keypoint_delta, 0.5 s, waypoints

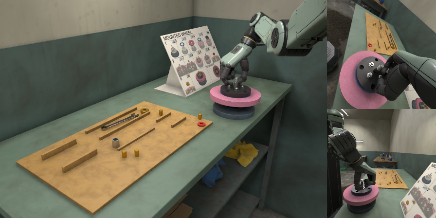R 288 391 1113, 7 100 3, -95 7 -32, 5, tips 22 39 129, 24 73 131, 8 53 89, -13 48 80. Base. Camera 493, 0 41 91, 100 0 0

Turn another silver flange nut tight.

R500500500495501499505500502t500506497i501490498m500500500r500500500 B500500500
